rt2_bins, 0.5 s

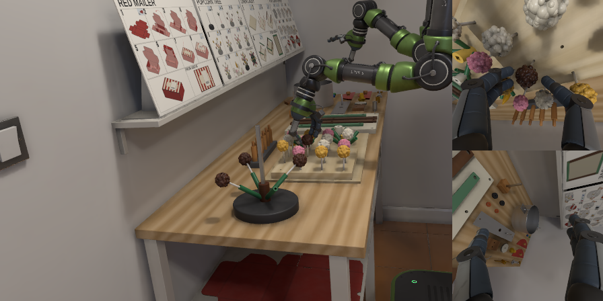R 458 -506 308, 68 -52 -52, 41 -31 86, 126, tips 0 -75 146, 12 74 147, -12 74 147. L 494 119 105, 4 -32 -95, 61 75 -23, 45, tips 0 31 145, 12 -31 147, -12 -31 147. Base. Camera 191 1496 507, 38 -88 -29, -92 -36 -12

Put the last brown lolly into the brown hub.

0 128 128 128 128 128 128 0 128 128 128 128 128 128 128 128 128 128 128 127 128 128 128 189 128 125 129 128 132 128 128 132 128 128 128 128
